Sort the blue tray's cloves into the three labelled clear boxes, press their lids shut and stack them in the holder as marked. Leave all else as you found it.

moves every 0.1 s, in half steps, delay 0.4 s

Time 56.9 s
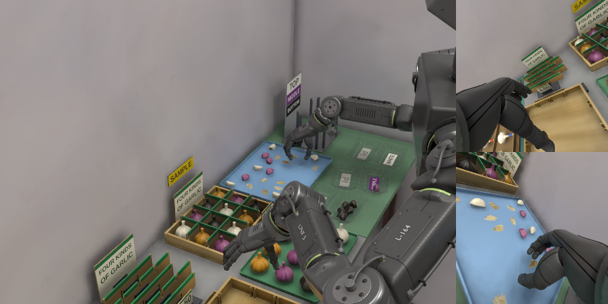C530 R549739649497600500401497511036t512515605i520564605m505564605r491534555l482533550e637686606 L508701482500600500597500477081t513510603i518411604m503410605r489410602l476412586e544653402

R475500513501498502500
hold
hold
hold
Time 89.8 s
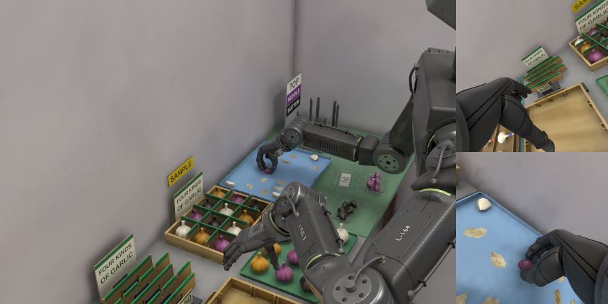C530 R527747643497600503428496569018t513523604i520555605m505552605r492534555l482533550e608699586 L508701482500600500597500477081t513510603i518411604m503410605r489410602l476412586e544652402

Rt500500499i500496500
hold
R502502499t500504500i499500500m500499500
R502490499t500507499i499500499m500497499r500500498l500500499
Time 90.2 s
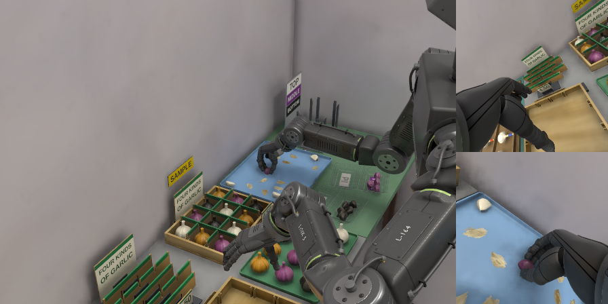C530 R527747643497600503428496569014t513524605i520551605m505551606r492534555l482533550e608699586 L508702482500600500597500477081t513510603i518411604m503410605r489410602l476412586e544653402

R506474499l500500498
R524456496500496500500i500498499r500500497
R551448491500492500500i500497499l501500498
R585460485500486500500r500500498l501501498
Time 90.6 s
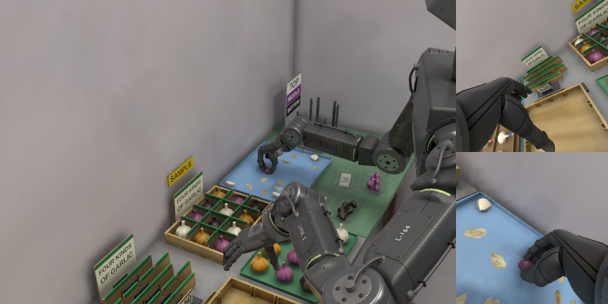C530 R526747643497600503428496569014t512523605i520550605m505551605r492534555l482533550e608699586 L507702482500600500597500477081t513510603i518411604m503410605r489410602l476412586e544653402

R611478481499482498500r500501498
R627492476499480498500i500498500l500501499
R631498477499478498500
R634498478499478498500
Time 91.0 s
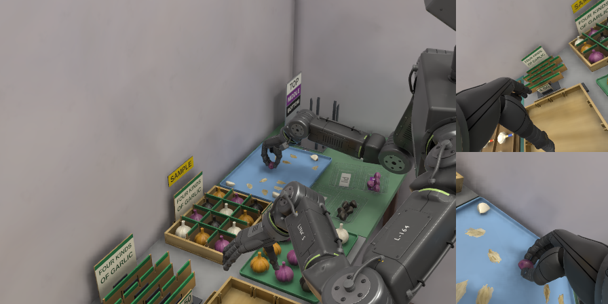C530 R531740642497600503426496567012t513525604i520550605m506550605r492533552l482533548e613700586 L507702482500600500597500477081t513510603i518411604m503410605r489410602l476412586e544652402

R633500476497478497500e626466483
R633498476497480497500e622456481
R633500476498480496500e620446479
R634500478499480498500e615436479
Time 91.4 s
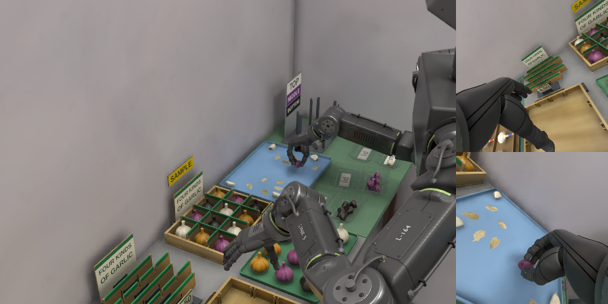C530 R553738639497600503418496557012t512525604i520550605m506550605r492534551l482534546e634699585 L508701482500600500597500477081t513510603i518411604m503410605r489410602l476412586e544652402

R634500478499478498500e611426479
R631498477497478499500e602420478
R628500478499480498500e587422476
R611512481499484498500e559450464
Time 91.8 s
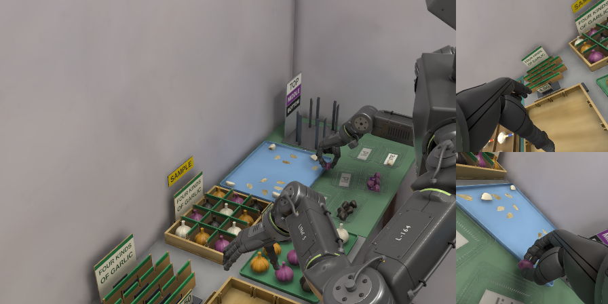C530 R576738634498600502412498547012t512525604i520550605m506550605r492534551l482534546e656692582 L507701482500600500597500477081t513510603i518411604m503410605r489410602l476412586e544653402

R587526485499486498500t501504499e532476463
R554536490t500501500i500499500m500499500
R526538495t500499500i500501500m500501500
R508528499t500499500i500502500m500502500
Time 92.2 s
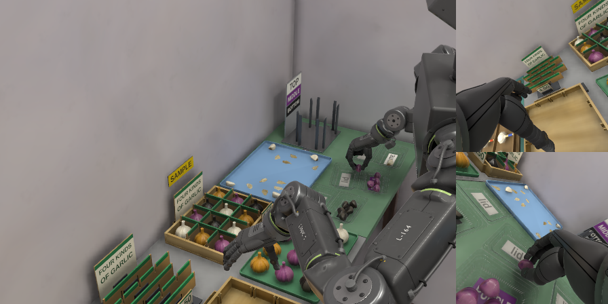C530 R598739630499600501406499535012t512525604i520550605m506550605r492534551l482534546e674679578 L508701482500600500597500477081t513510603i518411604m503410605r489410602l476412586e544653402

R502514499t500498500i500503500m500502500
Rt500497500i500503500m500503500
Rt500496500i500506500m500505500r500500501l500500501
Rt500498500r500500502
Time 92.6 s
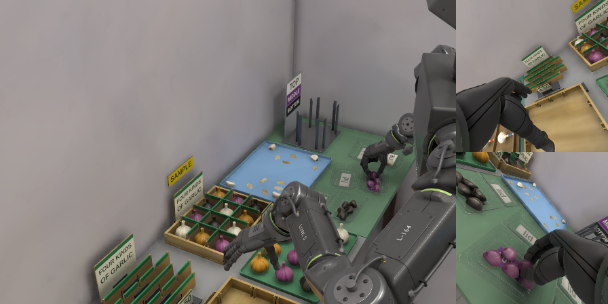C530 R607744629499600500405499530014t513524605i520550605m506551605r492534551l482534546e678676573 L508701482500600500597500477081t513510603i518411604m503410605r489410602l476412586e544653402

hold
Rl500500501
Rr500500502l500500501
R500498500l500500501
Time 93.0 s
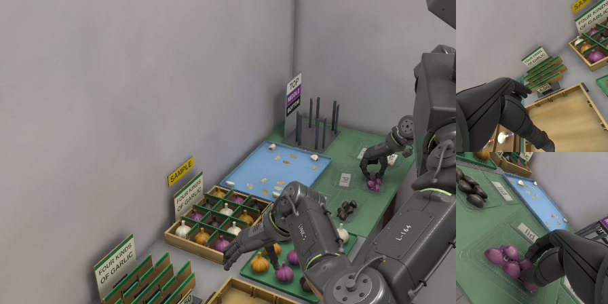C530 R607745629500600500405499530021t512521605i520555605m506555605r492534551l482534547e677676572 L508701482500600500597500477081t513510603i518411604m503410605r489410602l476412586e544653402

Rl500500501
hold
Rr500499501l500500501
Rl500499501
hold
R500494500500498500500l500499501
R499484498500494500500
R491470508502486499500t500495500i500505500m500506500
R472460525503478501500t500494500i500506500m500507500
R449464548503470503500
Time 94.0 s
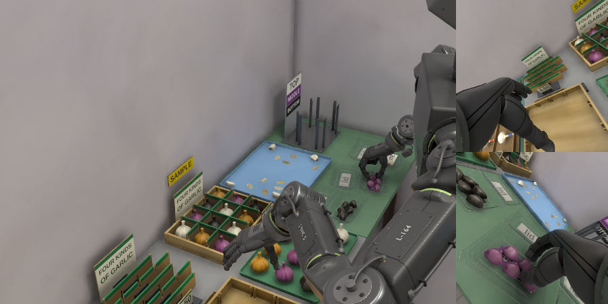C530 R607745629500600500405500530024t512521605i520557605m506557605r492533555l482533549e677676573 L508701482500600500597500477081t513510603i518411604m503410605r489410602l476412586e544653402

R429478567505466502500
R414490578506464504500
R409496582506464504500
R409498582506464504500
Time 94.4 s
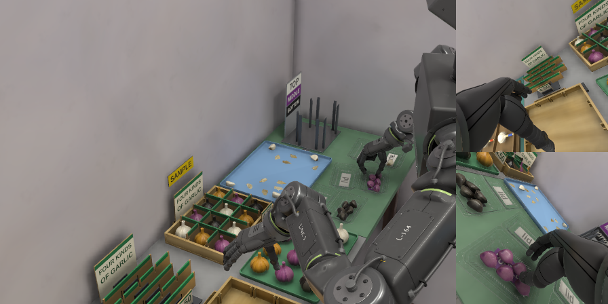C530 R605741630500600501403499524031t512518605i520561605m506561605r492533555l482533550e678674576 L508701482500600500597500477081t513510603i518411604m503410605r489410602l476412586e544653402

R409498582505466502500
R414498578505468502500
R421498571505470502500
R437498557506474504500
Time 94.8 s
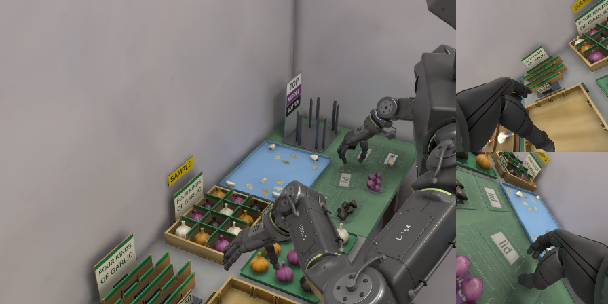C530 R592739643497600503400497502036t512515605i520563605m506564605r492533555l482533550e667676594 L508701482500600500597500477081t513510603i518411604m503410605r489410602l476412586e544653402

R454498541505480502500
R473498524
R489498511503494501500
hold
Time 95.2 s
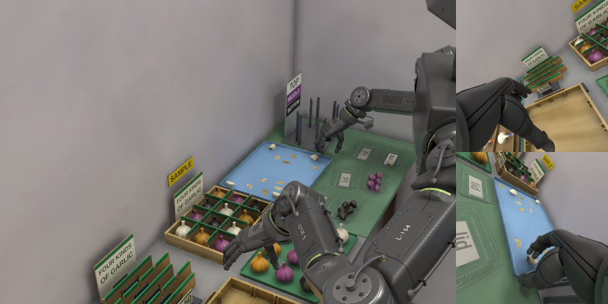C530 R576739657495600505402496482036t512515605i520563605m506564605r492533555l482533550e649677609 L507701483500600500597500477081t513510603i518411604m503410605r489410602l476412586e544653402

hold
hold
hold
hold
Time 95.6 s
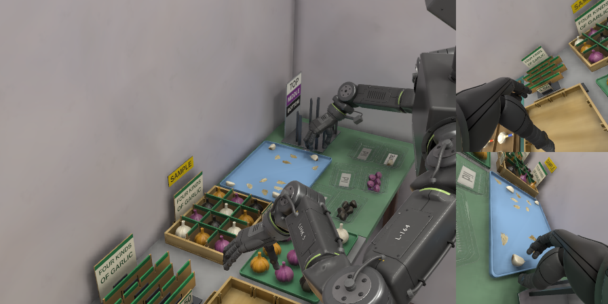C530 R570739663494600507404496473036t512515605i520563605m506564605r492533555l482533550e639676614 L507701483500600500597500477081t513510603i518411604m503410605r489410602l476412586e544653402

R501498497
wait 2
R492504492t500505500i500495500m500495500
R482512488
R478520485500502500500
R482522488t501505499
R489522489t500501500m500499500
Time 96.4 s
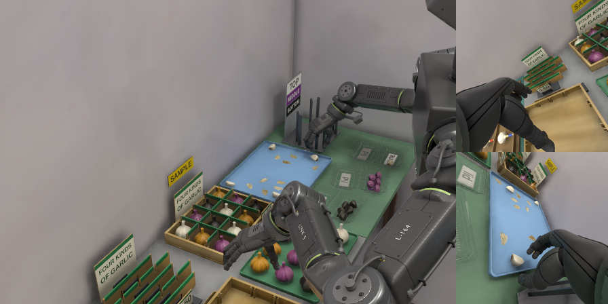C530 R569739663493600507404495472036t512515605i520563605m506564605r492533555l482533550e639677614 L508701482500600500597500477081t513510603i518411604m503410605r489410602l476412586e544653402

R492518492
R493512494
R491504493
R485500489
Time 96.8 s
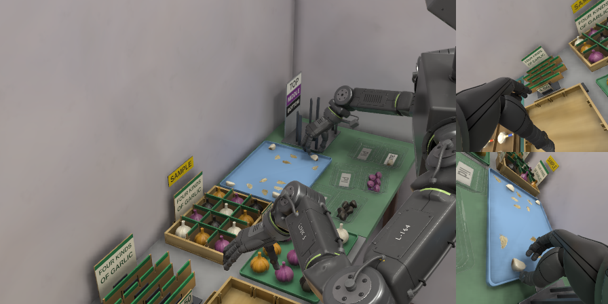C530 R566742661494600507404496473026t513520605i520558605m506559605r492533555l482533550e637678613 L507701483500600500597500477081t513510603i518411604m503410605r489410602l476412586e544653402

R480498484
R480496483
R483492486t500497500i500503500m500503500
R498478494t500495500i500505500m500505500
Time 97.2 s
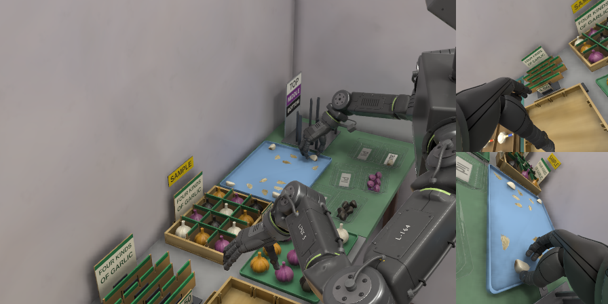C530 R565745660493600507404496473025t513520605i520558605m506558605r492533555l482533550e635679613 L508701483500600500597500477081t513510603i518411604m503410605r489410602l476412586e544653402

R515466504
R530466513
R535474516
R526484511
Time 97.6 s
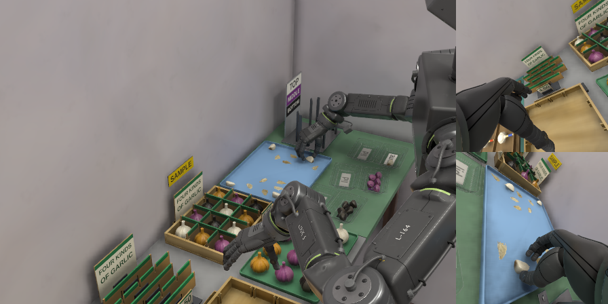C530 R561745658494600507404496473026t512520605i520559605m506559605r492533555l482533550e634680612 L507701482500600500597500477081t513510603i518411604m503410605r489410602l476412586e544653402

hold
hold
hold
R495506493500492500500t500505500i500497500m500498500
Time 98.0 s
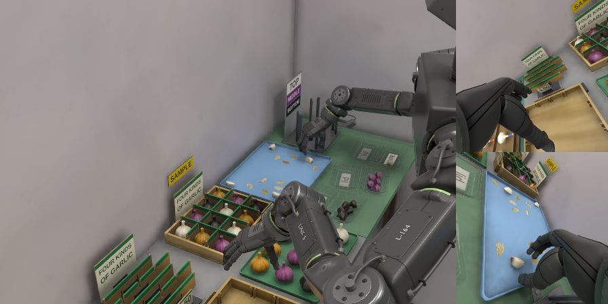C530 R565739660493600507404495473035t512515605i520563605m506563605r492533555l482533550e638677613 L508701482500600500597500477081t513510603i518411604m503410605r489410602l476412586e544653402

R491516489500486500500i500495500m500495500
R487528484500482500500
R484534483502480499500t500504499i500498500m500499500
R490534487t500506499i500498500m500499500r499501498l501501498
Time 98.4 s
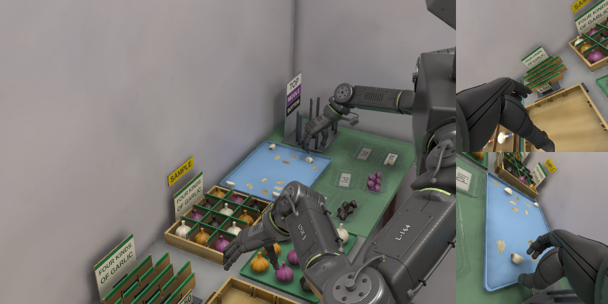C530 R566739660493600507404495473035t512515605i520563605m506563605r492533555l482533550e639677614 L507702482500600500597500477081t513510603i518411604m503410605r489410602l476412586e544653402

R494528492t500504500i500495500m500496500r499500500l501500500
R500518496500498500500
Rt500502500i500495500m500495500
R504502498t500503500i500495500m500495500r500500501
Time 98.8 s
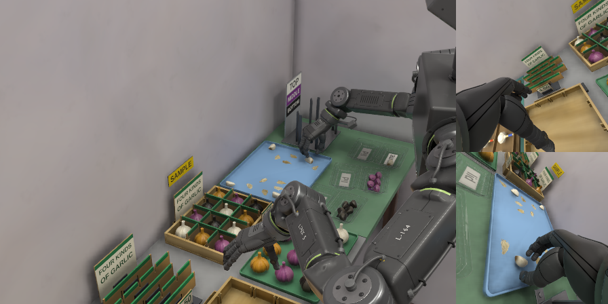C530 R564743658493600506407496464026t512520605i520559605m506559605r492533555l482533550e634679614 L508701483500600500597500477081t513510603i518411604m503410605r489410602l476412586e544653402

Rt500504500i500495500m500495500
Rt500499500i500498500m500495500
Rt501503499i499498499m500499499r500500499
Rt501504499i499498499r500500498l500500498
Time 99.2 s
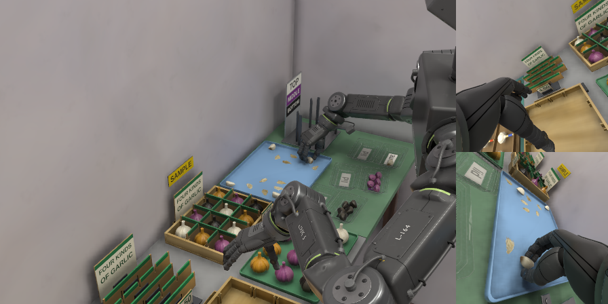C530 R563747658493600507408496461016t512525604i520553605m506555605r491533555l482533550e631680613 L508701482500600500597500477081t513510603i518411604m503410605r489410602l476412586e544652402

Rr500500497
Rt501505499i500497499m499498499
R502500499r500500498l500500498
R502490499500504500500
R504476500500508500500
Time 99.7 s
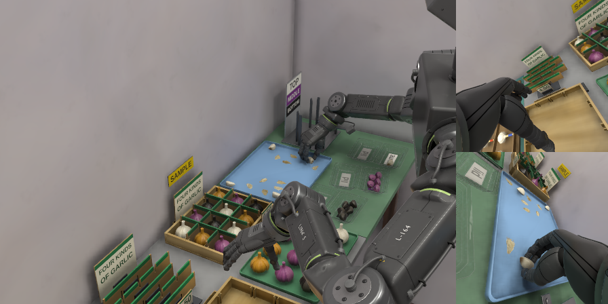C530 R563747658493600507408496461014t512525604i520552605m506553605r491533554l482533549e631680613 L507702482500600500597500477081t513510603i518411604m503410605r489410602l476412586e544653402

R518456501498516501500
R540446502497524499500r500501499l500501499
R572458506497532499500
R602476509496534500500
R618492513496536500500
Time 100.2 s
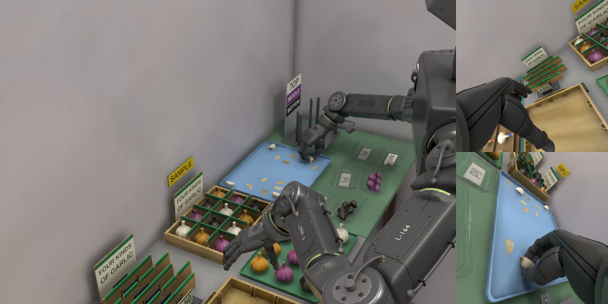C530 R563746658493600507407496463014t512525604i520551605m505553605r492533552l482533547e632680613 L507702483500600500597500477081t513510603i518411604m503410605r489410602l476412586e544653402

R626496514495534498500
R627498513497536497500
R627500513497536497500e572484459
R627500513497536497500
